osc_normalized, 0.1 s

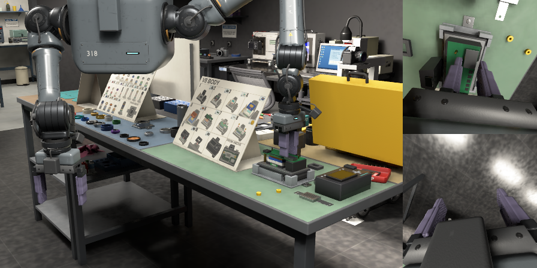R 511 -10 957, 0 0 -100, 0 -100 0, 94. L 131 552 978, 0 1 -100, 72 -69 0, 29. Base. Camera 1501 492 1393, -96 -15 -26, -15 99 -2

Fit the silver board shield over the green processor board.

[0.000, 0.000, 0.000, 0.000, 0.000, 0.000, -1.00, 0.046, 0.019, 0.043, 0.000, 0.000, 0.000, 0.09, 0.000, 0.000, 0.000]
